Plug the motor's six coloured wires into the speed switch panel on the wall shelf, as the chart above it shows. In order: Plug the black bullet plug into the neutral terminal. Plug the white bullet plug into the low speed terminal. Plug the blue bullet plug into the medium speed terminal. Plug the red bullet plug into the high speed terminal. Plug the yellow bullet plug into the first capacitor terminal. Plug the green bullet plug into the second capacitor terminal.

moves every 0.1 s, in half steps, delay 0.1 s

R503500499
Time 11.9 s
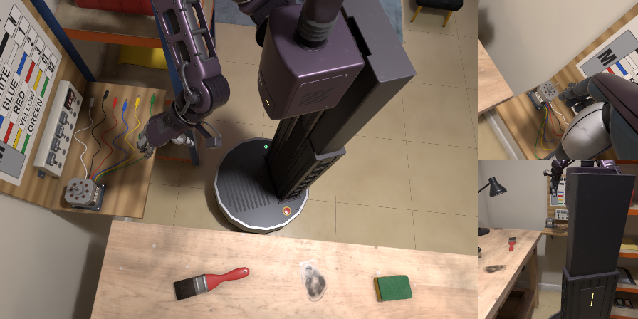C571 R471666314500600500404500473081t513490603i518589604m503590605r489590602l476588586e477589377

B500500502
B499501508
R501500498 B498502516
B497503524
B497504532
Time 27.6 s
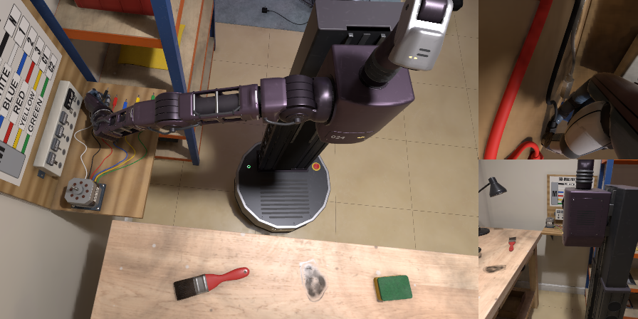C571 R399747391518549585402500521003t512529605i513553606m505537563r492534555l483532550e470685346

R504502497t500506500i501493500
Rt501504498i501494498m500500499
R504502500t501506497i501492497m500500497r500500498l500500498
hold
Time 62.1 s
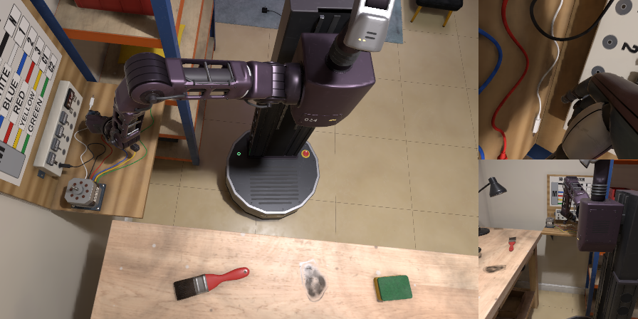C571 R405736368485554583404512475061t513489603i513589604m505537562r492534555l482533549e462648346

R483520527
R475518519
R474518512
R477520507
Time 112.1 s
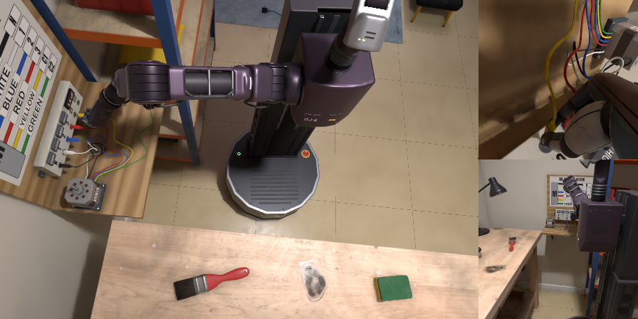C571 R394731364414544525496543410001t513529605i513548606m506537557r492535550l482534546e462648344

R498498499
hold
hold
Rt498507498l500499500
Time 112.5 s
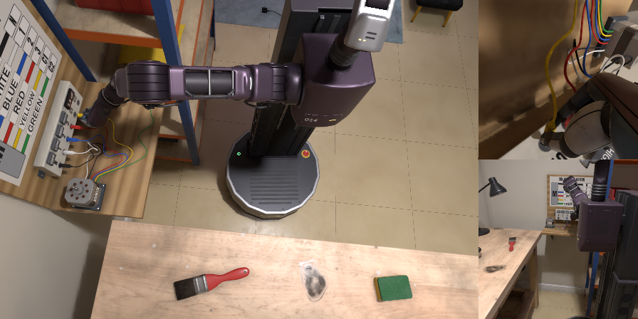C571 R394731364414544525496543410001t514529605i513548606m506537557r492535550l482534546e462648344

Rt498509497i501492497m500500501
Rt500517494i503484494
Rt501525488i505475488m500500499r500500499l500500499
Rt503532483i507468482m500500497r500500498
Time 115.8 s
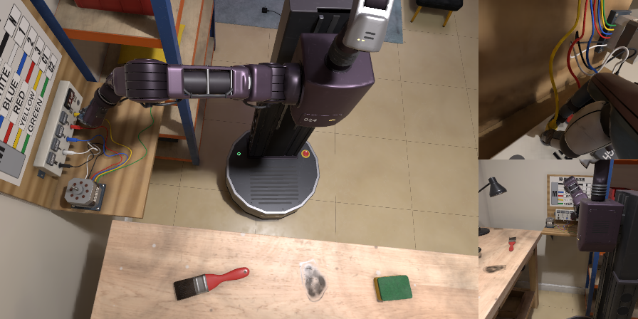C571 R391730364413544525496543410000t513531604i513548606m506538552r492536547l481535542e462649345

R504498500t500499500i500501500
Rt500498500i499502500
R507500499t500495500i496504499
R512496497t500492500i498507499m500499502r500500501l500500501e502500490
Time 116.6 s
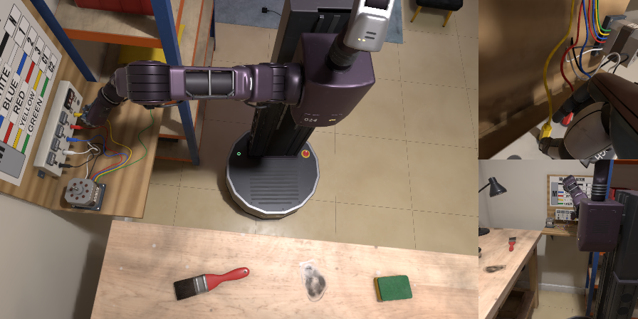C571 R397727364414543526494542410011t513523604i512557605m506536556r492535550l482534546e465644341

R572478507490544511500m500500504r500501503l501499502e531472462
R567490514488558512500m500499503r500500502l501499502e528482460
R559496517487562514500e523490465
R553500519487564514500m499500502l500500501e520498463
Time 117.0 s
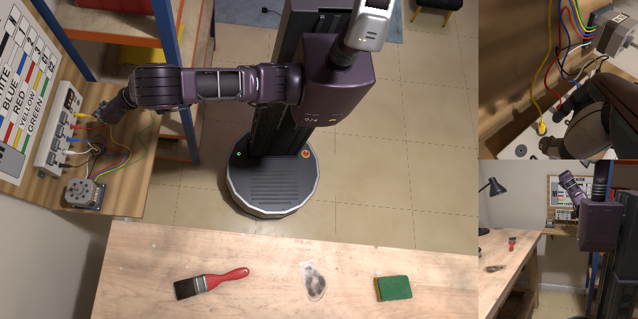C571 R409723366420540545468536412010t513523604i512556605m506536560r492535554l482532548e470640336

R551504519487564514500r500499501l500500501e518506462
R550506521487564514500e516510461
R547506522489562515500e513510468
R546510524489562515500e503504488
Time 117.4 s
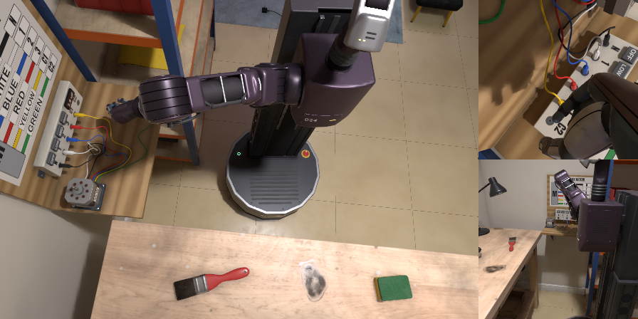C571 R421724372446539575427522436010t513523604i512556605m505536562r492534555l482532549e474641327

R548514525487562514500e499506497
R547518527487564514500e495510497
R547522531487564514500e485512513
R546532533487562514500e473520525
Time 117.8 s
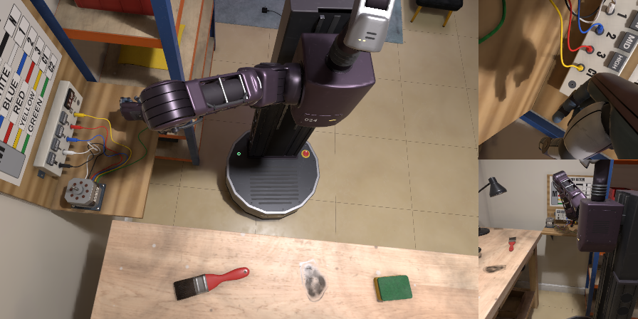C571 R431728377478543588405510471010t513523604i513556605m505536562r492534555l482532549e473642327

R546548539488558512500
R535556539491544509500
R520558532495524506500
R508542519
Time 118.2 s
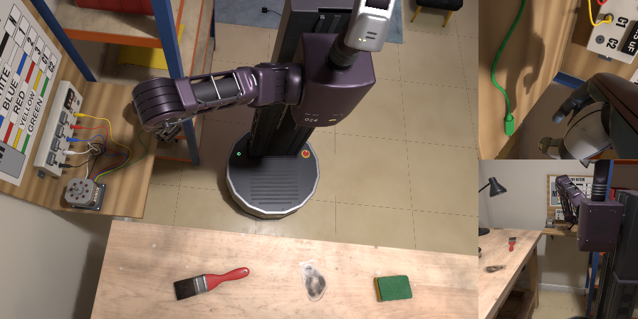C571 R439736384504549587400502503010t513523604i513556605m505536562r492534555l482532549e468648332

R504520511
hold
hold
R501498498
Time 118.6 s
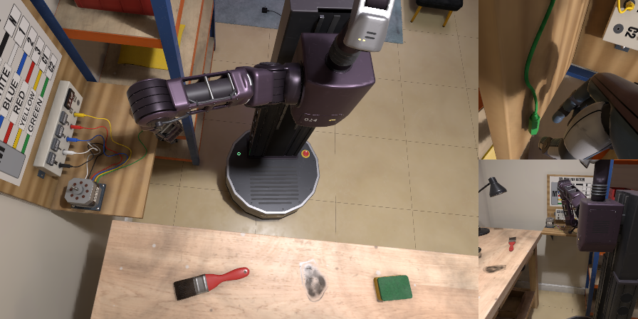C571 R440742387506549587400501507010t513523604i513556605m505536562r492534555l482532549e464653334

R501500498
R498508499
R497516501
R496520503
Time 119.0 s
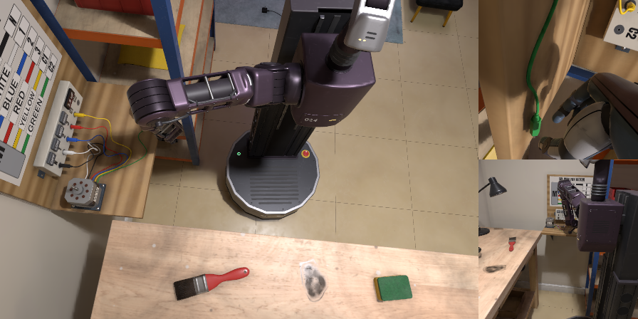C571 R440743387506549587400501506010t513523604i513556605m505536562r492534555l482532549e463654335

R501520503
R502518501
R503514499
hold
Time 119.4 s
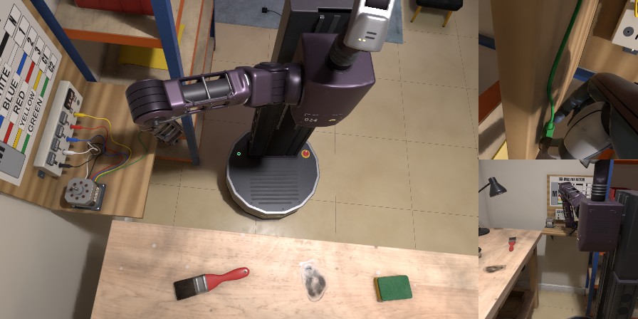C571 R440747387506549587400501507010t513523604i513556605m505536562r492534555l482532549e462657337

hold
Rt501508498i501493498m500501500l500501500
Rt502518494i503483494m500500498r500500498l500501499
Rt504527489i505474489m500500497l500500498
Rt502515494i503485494r500500497l501500498
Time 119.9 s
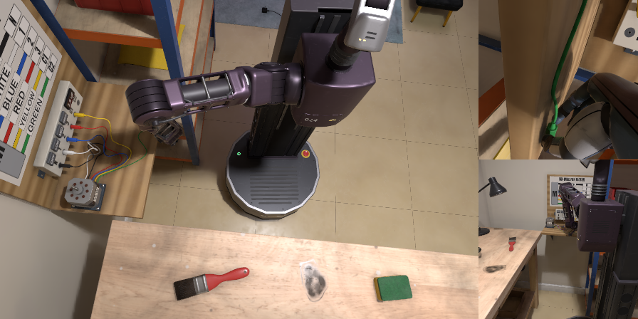C571 R439747387506549587400500506002t513530603i513551603m505536562r492534555l482533549e461658337

R502500496t501506499i501493499m500500497l501500498
Rt501497501i500502501r500500498l501500498
Rm500500497r500500498l500500498
R503502499r500500498
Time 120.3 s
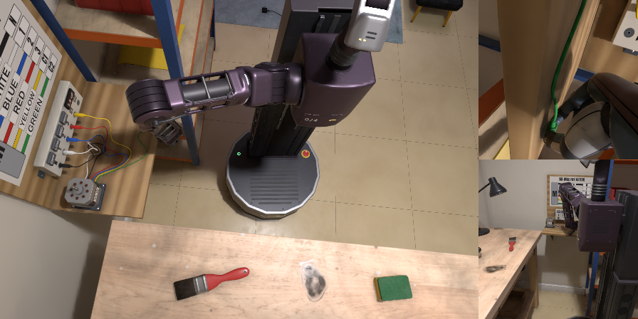C571 R440747387506549587400500506001t512530603i513551604m505536558r492533552l483533547e461658337

Rt501503500i500498500m500501498r500501498l500501499
R503504499t500503500
Rl500501500
Rt501502500m500500501r499501500
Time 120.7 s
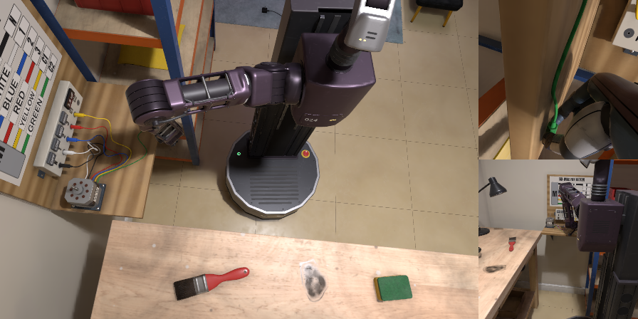C571 R440747386506549587400500506002t512530604i513552604m505537555r492534550l482534545e461658337

hold
Ri501497500
hold
Rt501503499
Ri501496499
hold
Rt501505499i501494499
R506502501t501508497i501491497m500500499r500501499l500500499
R509500500501502498500t501509497m500500498r500501498e503502495
R513500502i502490496l500500498e502502490
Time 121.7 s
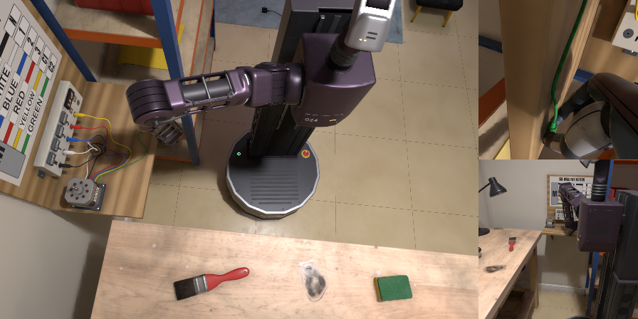C571 R440747386506549587400500506001t512530604i513551605m505537556r491535550l482534545e461658337

R513500500m500501498r500501498l500501498e501502494
Ri502489497e499500502
Rt501504499i501493498
R504500502t501505499i501492498
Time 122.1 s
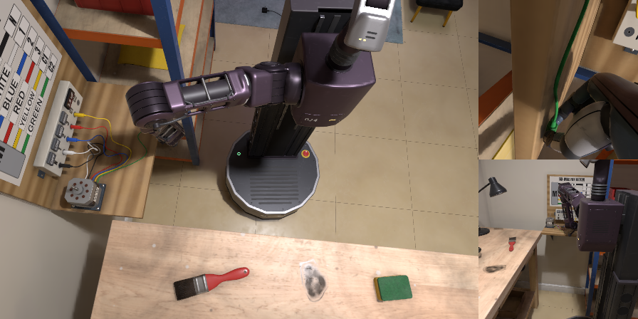C571 R441747386507549587400501507001t512531603i513551605m505538554r491536547l482535543e462658336

Rt501507498i501491497
Rt502509498i502490497m500500499
hold
Rt501504499i501495499
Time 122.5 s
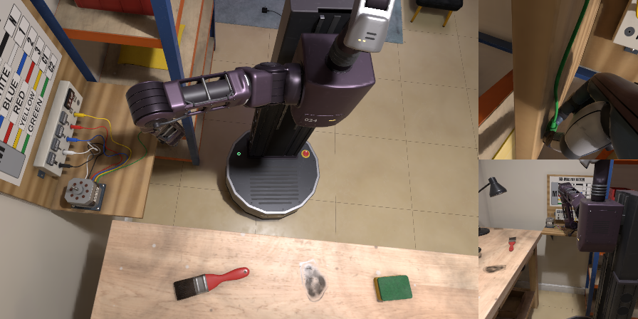C571 R442747386507549587400501507001t512531604i513551605m505538553r492536547l482535543e462658336

R501500503498500499500t500499500i499500500m500500501
R498500504t500497500i500502500m500500501
Rt500497500i500503500
hold
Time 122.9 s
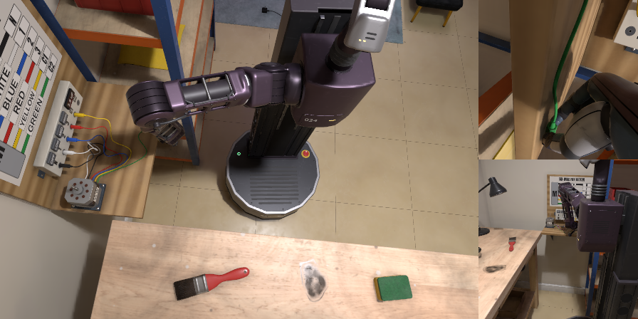C571 R441747387507549587400501507004t512528604i513552605m505538553r492536547l482535543e462658336

R502500501
Ri500503500
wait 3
Ri500502501
Rt500503500i499499501m500499509r500497508l501498507
R501500498i500498501
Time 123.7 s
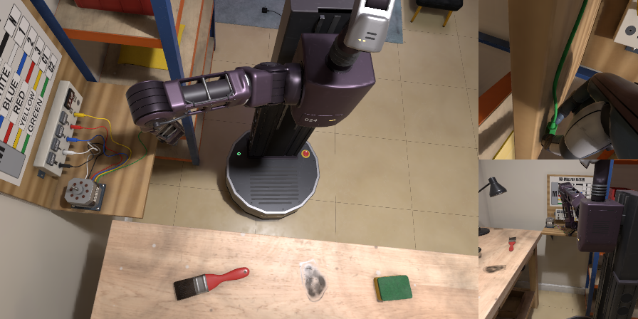C571 R441747387507549587400501507006t512527604i513554605m505538553r492536547l482535543e462658336

Rt500503500i500496500
Rt500503501i501494500
R503502499t500503501i501493500
R503502499501500498500t501500500i500497499
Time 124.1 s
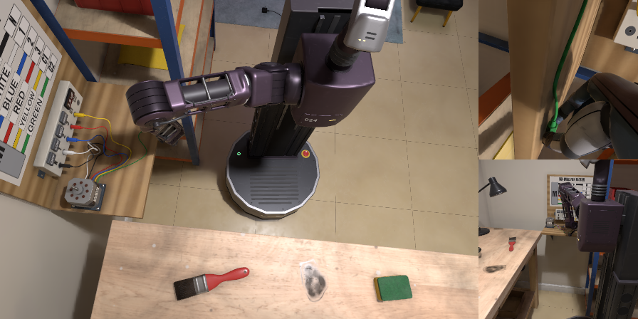C571 R441747387507549587400501507002t512530605i513552606m505537562r492533555l482533550e462658336

R503504499t501504498i501494498m500500499r500501499l500500499
Rm500500497r500500498l500500498
Rt501507498i502491498
Rm500500497r500500498l500500498
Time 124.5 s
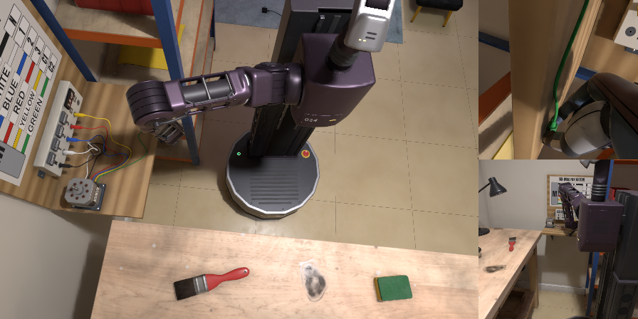C571 R441747387507549587400501507001t513531604i513552606m505537561r492534554l482533549e462658336

Rm500500497r500501498
Rl500501498
hold
hold
R507502499t501509497i502487496m500500499r500501499
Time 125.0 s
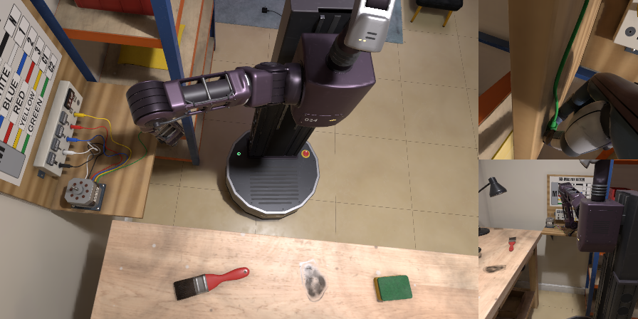C571 R441747387507548587400501507001t513531604i513552606m505537557r492534551l482534546e462658336

R512502499t501511496i502485495m500500498r500500498l500500498
R514502498
R514502498i503485495m500500498r500500498l500501498
Rm500500498r500501498
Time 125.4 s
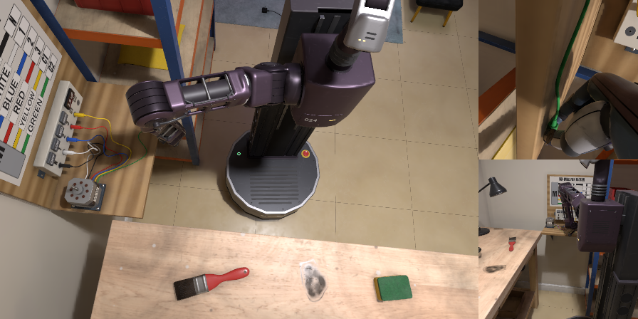C571 R443747386507549587400501507000t513532604i513551606m505537555r492535549l482534544e462658336

hold
R504502500
Rm500501498r500501499l500500499
hold
R504496500t500509497
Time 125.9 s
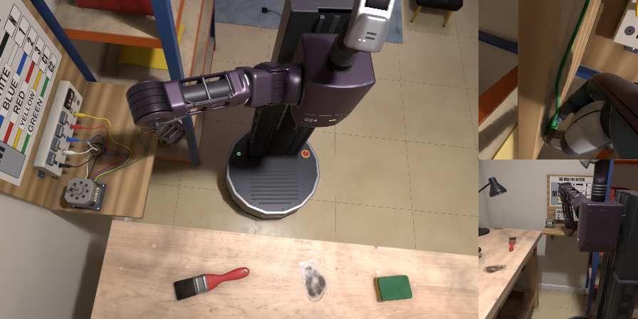C571 R443747386507549587400501507000t513533604i513552606m505538553r492536548l481535543e462658336

R504486500t500508498i502486496
R503472499500496500500i501487496
R500456496503488499500t500506498i500492497m500499501l501500501
R498452490505476494500t501506498i501495498m500499502r500499501l501499502
